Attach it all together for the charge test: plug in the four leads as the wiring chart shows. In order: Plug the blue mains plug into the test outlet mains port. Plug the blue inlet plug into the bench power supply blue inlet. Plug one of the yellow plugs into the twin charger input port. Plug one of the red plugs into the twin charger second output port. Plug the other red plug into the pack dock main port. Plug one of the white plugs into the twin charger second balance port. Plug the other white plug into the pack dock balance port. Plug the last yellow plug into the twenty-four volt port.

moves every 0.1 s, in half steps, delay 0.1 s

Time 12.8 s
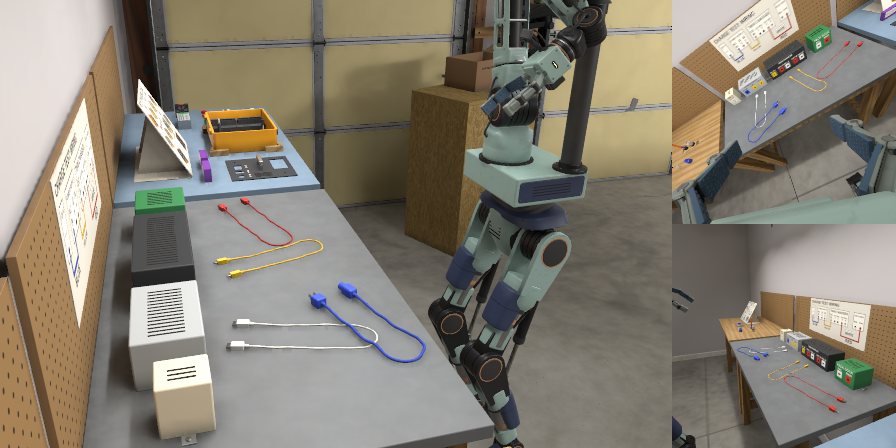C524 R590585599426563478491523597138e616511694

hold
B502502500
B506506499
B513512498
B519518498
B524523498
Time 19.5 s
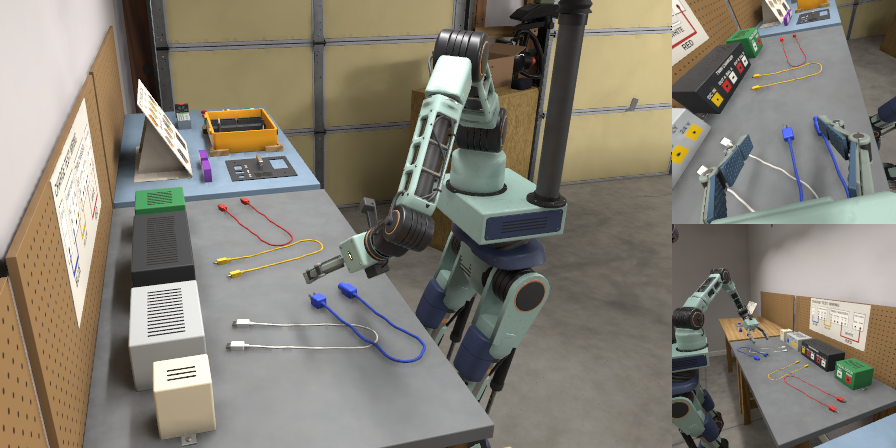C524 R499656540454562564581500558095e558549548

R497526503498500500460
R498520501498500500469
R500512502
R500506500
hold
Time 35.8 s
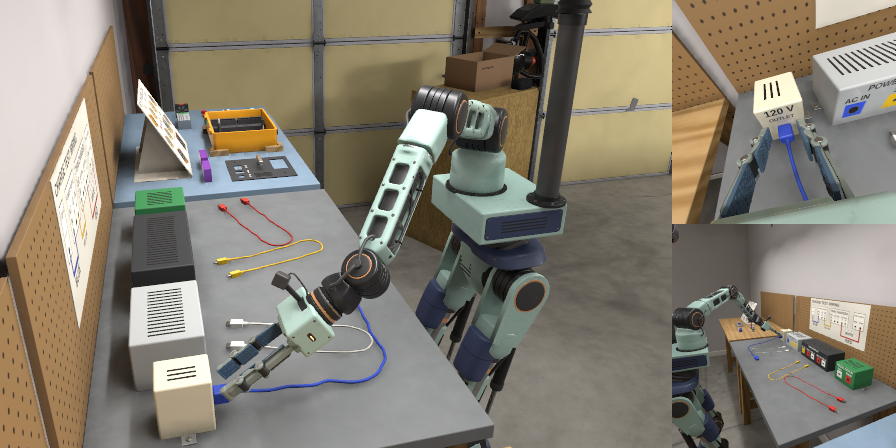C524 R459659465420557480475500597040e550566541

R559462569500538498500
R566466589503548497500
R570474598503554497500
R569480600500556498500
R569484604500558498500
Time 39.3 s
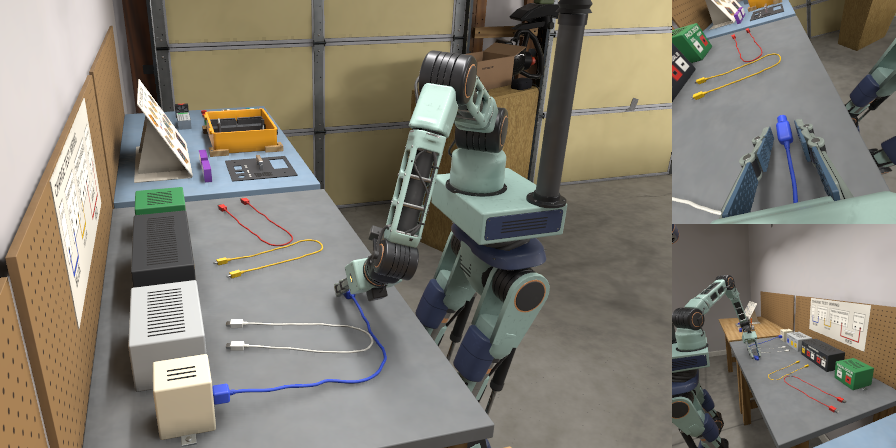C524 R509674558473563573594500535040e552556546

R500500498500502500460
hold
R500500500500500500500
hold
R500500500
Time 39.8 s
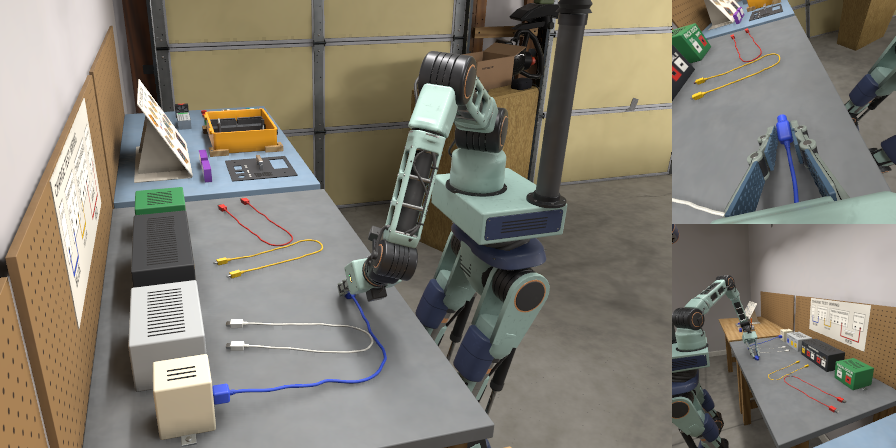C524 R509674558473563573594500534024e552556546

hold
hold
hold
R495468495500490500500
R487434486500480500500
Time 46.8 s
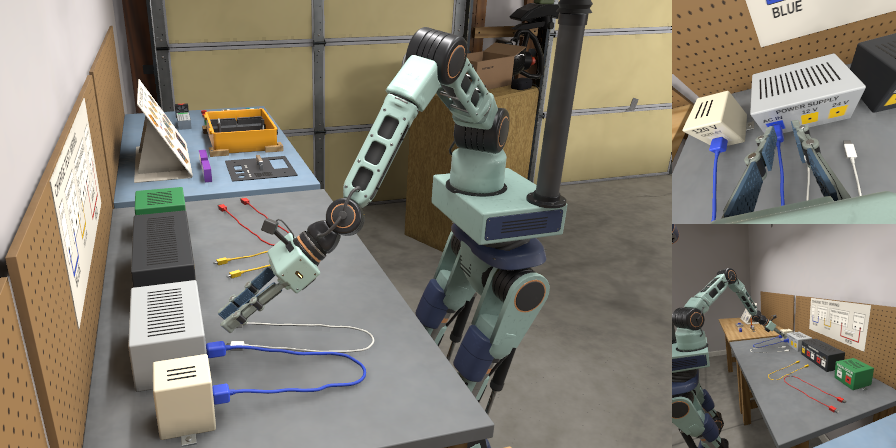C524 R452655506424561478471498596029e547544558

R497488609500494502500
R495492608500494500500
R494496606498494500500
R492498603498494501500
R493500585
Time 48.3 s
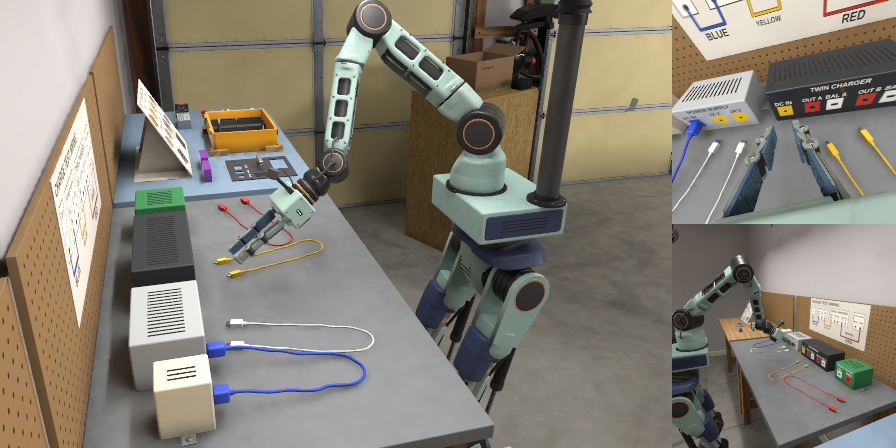C524 R446654569426559468460499592029e520546644

R488508590497494503500e533602678
R485512601497494503500e556608669
R481516609497492503500e571598642
R481520600497492503500e571584609
R484524580e557574576
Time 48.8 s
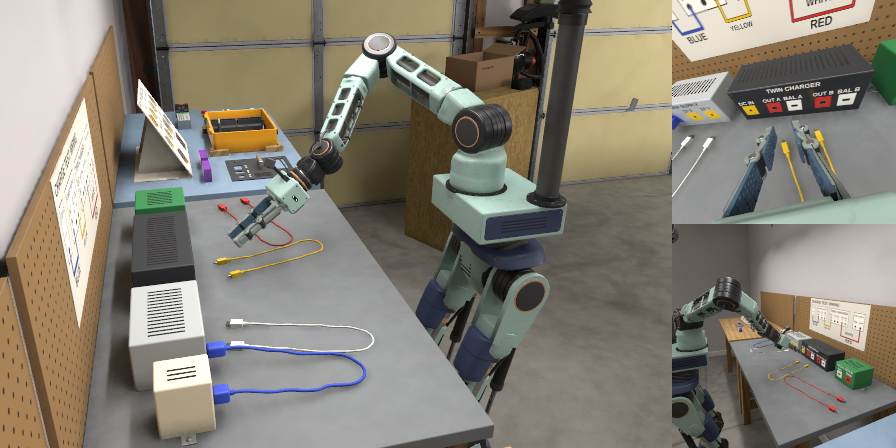C524 R442658596427557463454499589029e534571684

R487524559498496501500e543564552
R491524537e525552531
R493522521e517544523
R496516509e507534512
R497510503
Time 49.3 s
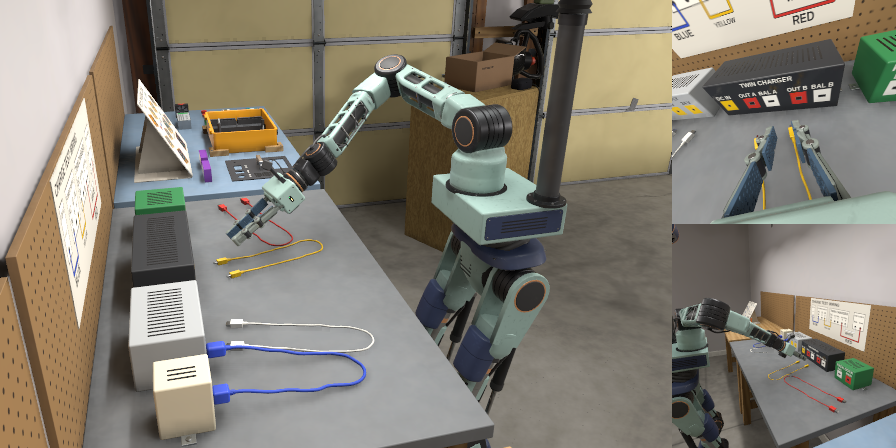C524 R439664606427556461453500588029e541584693

R498506500
hold
R500500500
hold
hold
R492512500e499526504
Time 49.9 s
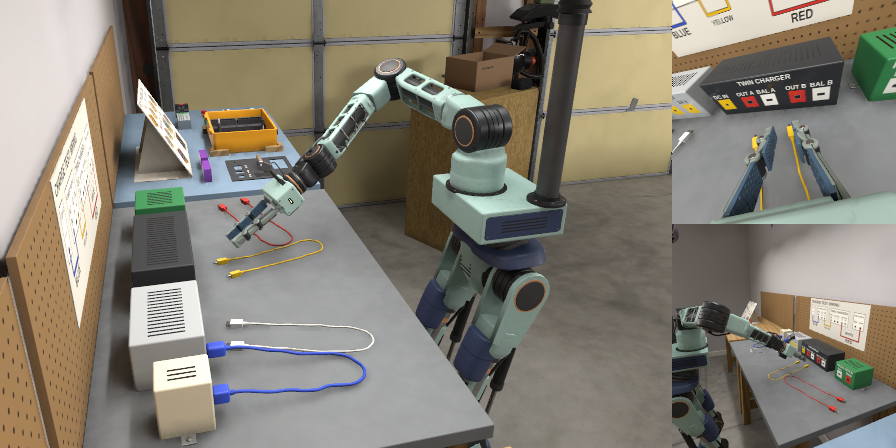C524 R439664606427556461453500588029e541585693

R484526498e493550502
R478536497e490560499
R476538496
R481532495e490552498
R485524494e498548500
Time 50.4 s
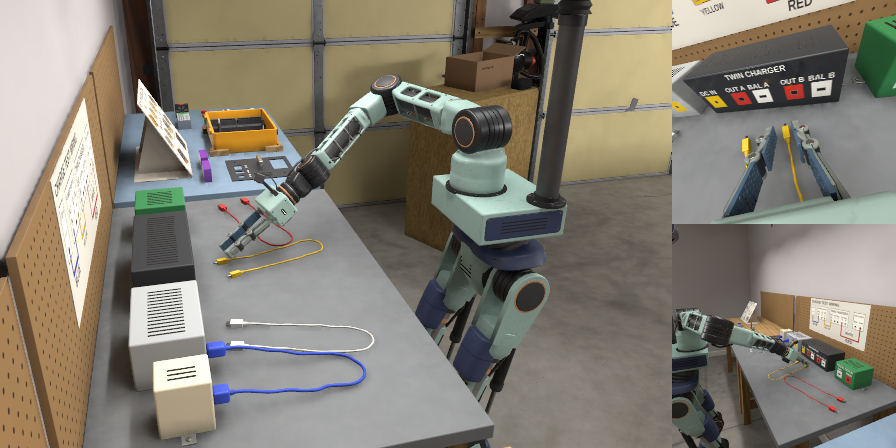C524 R434673605427556461453500588029e538599693

R491516496
R495510497
hold
hold
R500498500500502500471
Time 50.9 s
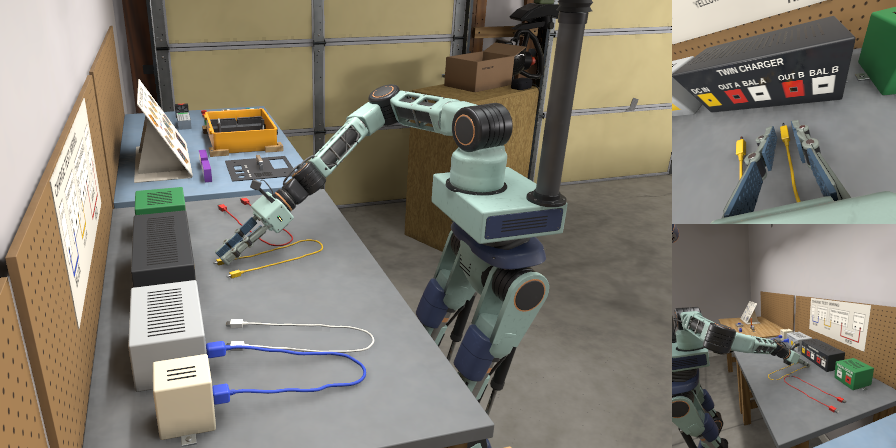C524 R432676604427556461453500588029e538603692

hold
hold
hold
hold
hold
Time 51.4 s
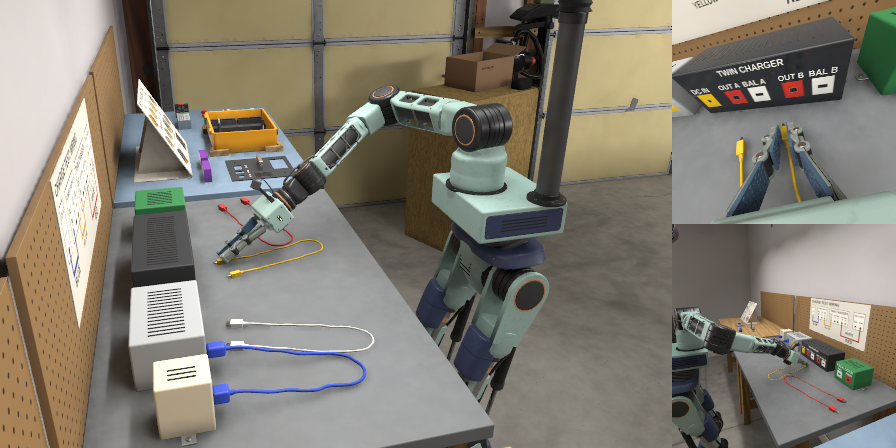C524 R432675604427556462454500589012e538603692

hold
hold
R501472496e507506504
R501444488500502500500
R508426469500508500500
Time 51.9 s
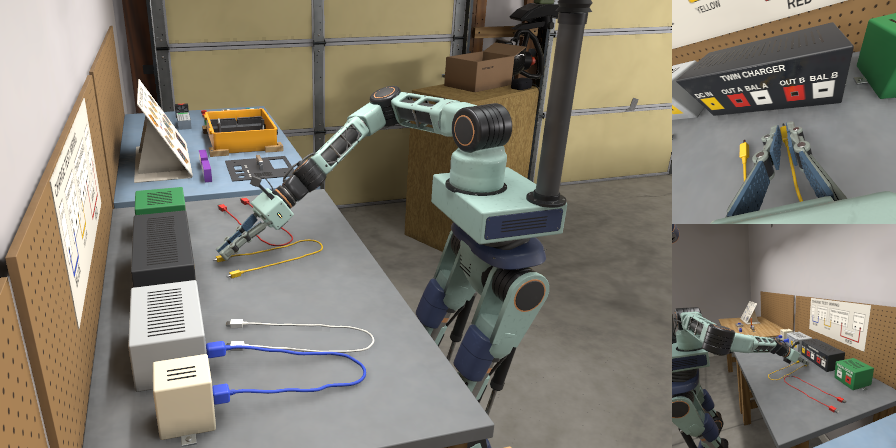C524 R432669603427556462454500589012e538602693

R511422447500510500500
R516436428500512500500e459492473
R520456414500512500500e444510461
R520476404500512502500
R519492400500510502500
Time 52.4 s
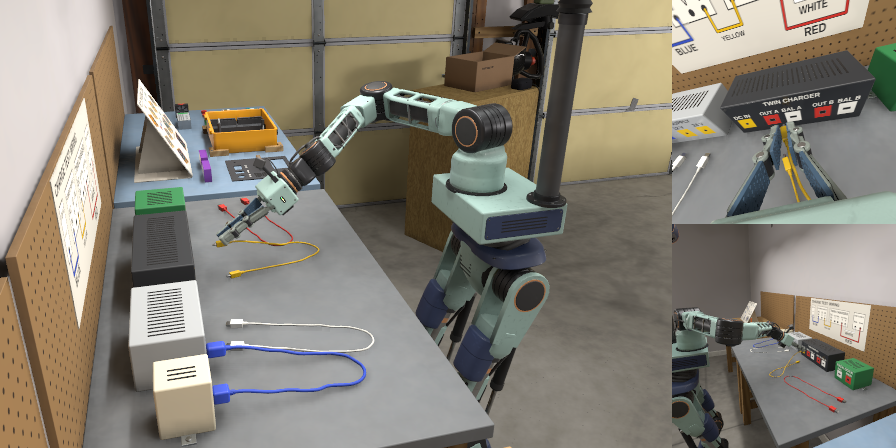C524 R437655583423556470464500593012e526600683

R512512402500510500500
R505526406500512500500
R496534425500510500500
R490536448500506500500e465534442
R487532472500504500500
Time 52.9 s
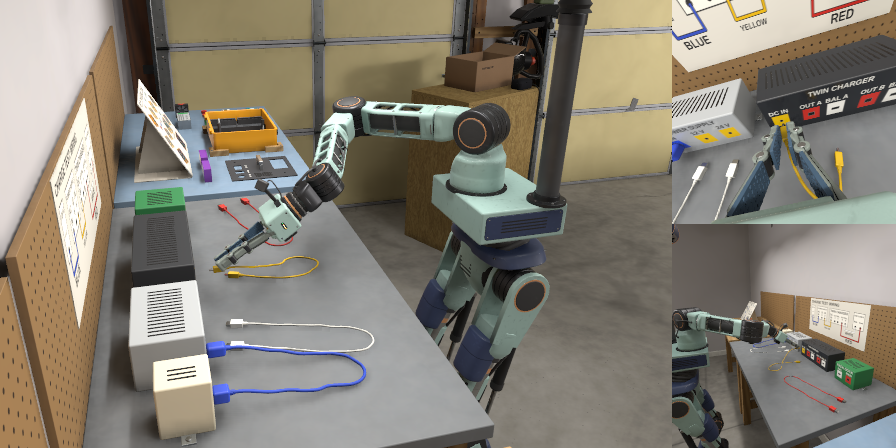C524 R438661561420556477473500596012e509607662

R487526486
R491518494
R497512497
hold
R498500500
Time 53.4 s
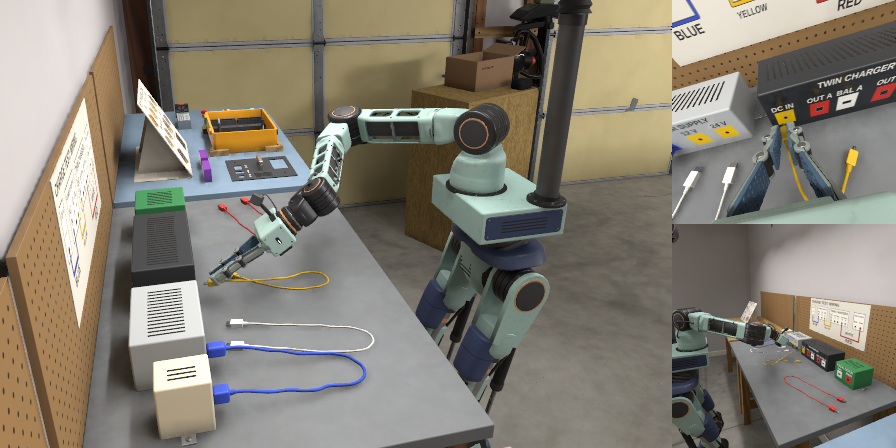C524 R436666558420556478473500596012e508609659

hold
hold
hold
R493502502500502500500
R489504503
R489506503501502502500
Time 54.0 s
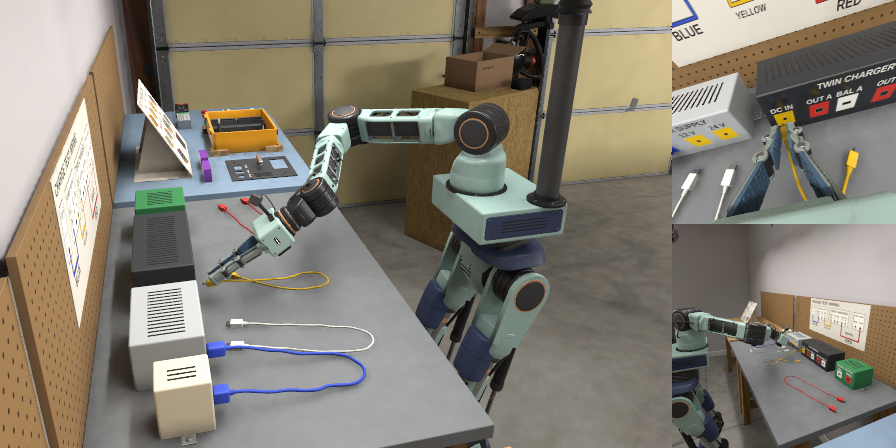C524 R434666559420556479474500597012e508609658

R489504503501502502500
R489502501e499508496
R490502498
R488500497
R488500497
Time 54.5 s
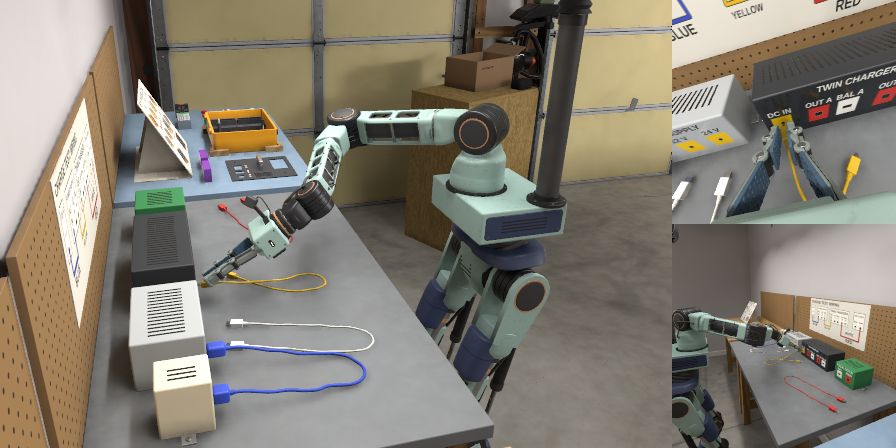C524 R432667559419556480475499597012e507610657

R486500497
R484500496
hold
R488500497
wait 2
R484500496
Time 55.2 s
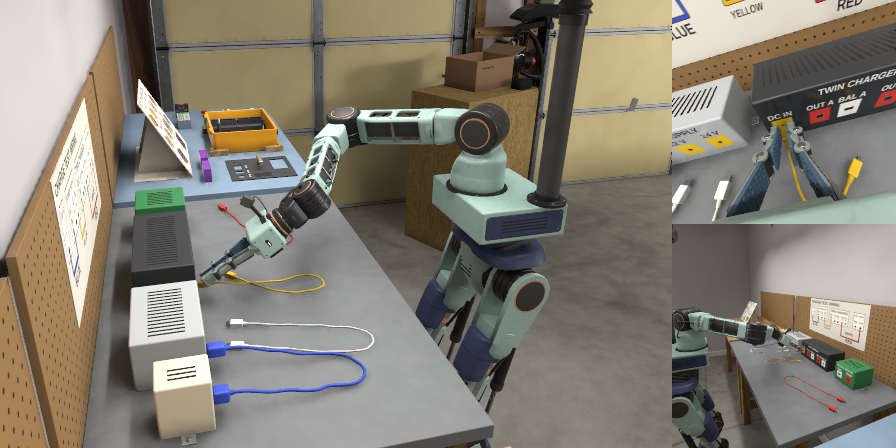C524 R431667559420556480475499597012e507609656

R479500495
R477502494
R479502495
Re500512498
hold
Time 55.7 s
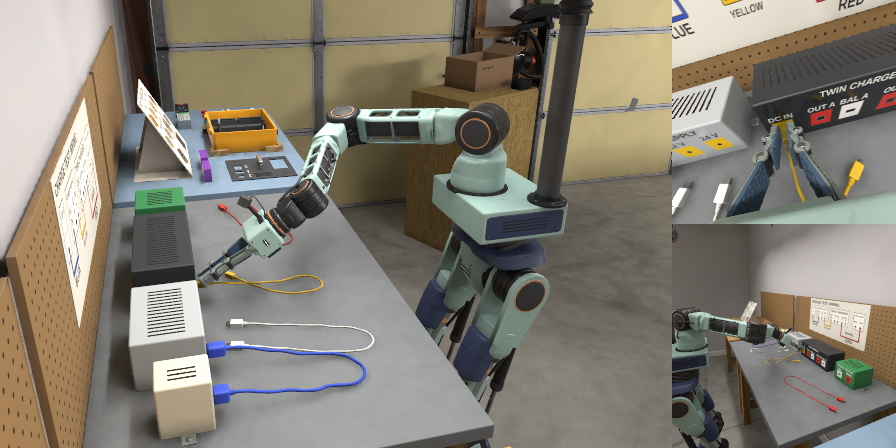C524 R429666558420557480475499597012e506609655

hold
hold
R475502494
R473502493
hold
hold
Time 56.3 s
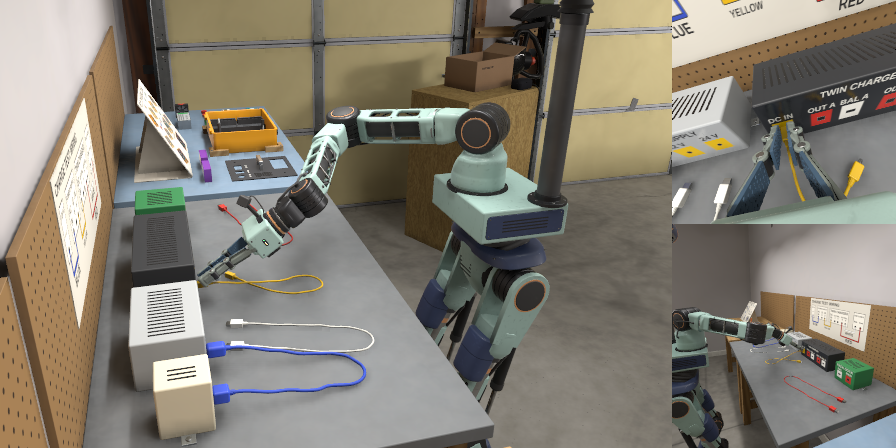C524 R429666558421557480475499597012e506609655

hold
R483502496
R490502498
R498502500
R504502501
R504502501
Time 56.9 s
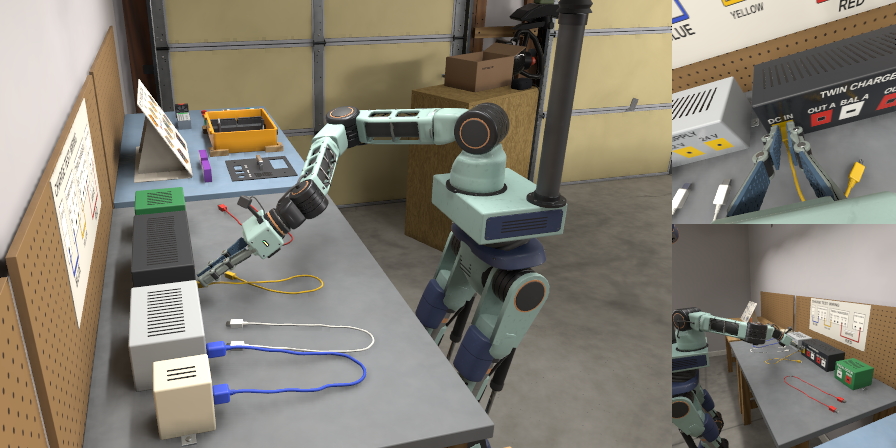C524 R429667558419556480475499597012e507610656

R504500501
hold
hold
R504500501500500498521
hold
hold
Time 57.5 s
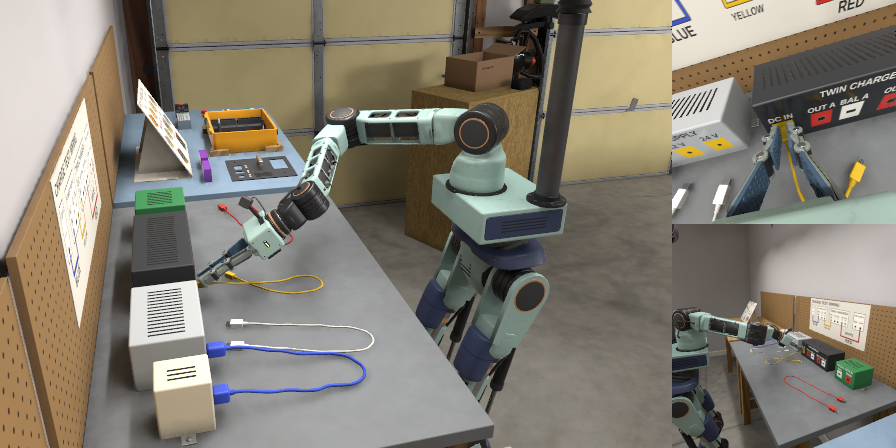C524 R430667558420556480475499597017e507610656

hold
hold
hold
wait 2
R508482502e501498502
R516462508500502502500e505484514
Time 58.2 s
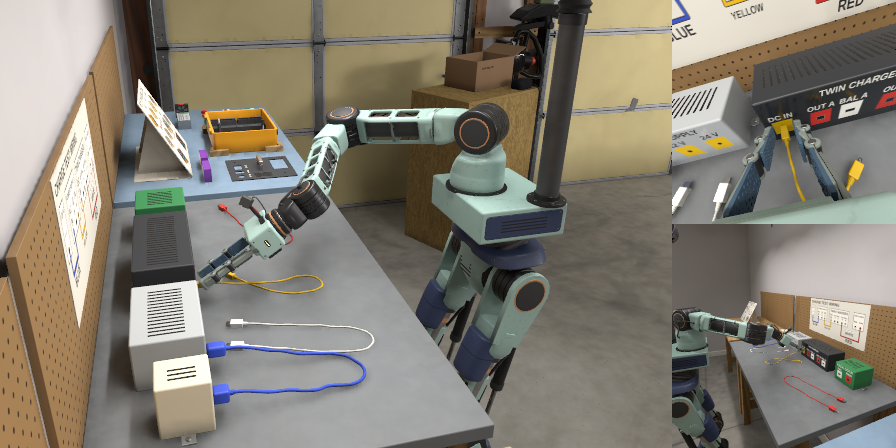C524 R430666558420556480475499597033e507609657

R517458529500506502500e509478521
R513466553500512500500e516482533
R507474578500522500500e520490536
R501482595500530500500e521492538
R496490604500532500500e522496535
